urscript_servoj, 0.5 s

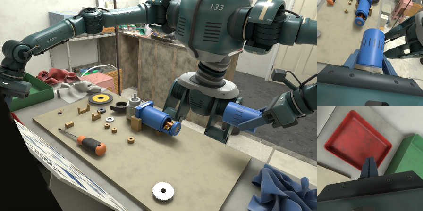R joints 82 28 -102 37 -86 51 -36, 709 -339 52, 43 0 -91, 65 -69 30, 1. L joints 72 97 -87 118 -49 64 -84, 311 301 135, 0 -70 -71, -100 -1 0, 61. Torso joints 428. Base. Camera 875 405 438, -71 -52 -47, -62 78 7
servoj([1.4389, 0.4952, -1.7739, 0.6380, -1.4966, 0.8850, -0.6346]) # right
rq_move(253) # right
servoj([1.2528, 1.6912, -1.5229, 2.0669, -0.8565, 1.1144, -1.4664]) # left
rq_move(113) # left
set_torso([0.428])
set_base([0.000, 0.000, 0.0000])

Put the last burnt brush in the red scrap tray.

servoj([1.3707, 0.4373, -1.7444, 0.5094, -1.4673, 0.8390, -0.7091]) # right
rq_move(255) # right
servoj([1.2529, 1.6900, -1.5229, 2.0654, -0.8555, 1.1151, -1.4667]) # left
rq_move(136) # left
set_base([0.000, 0.000, -0.0001])
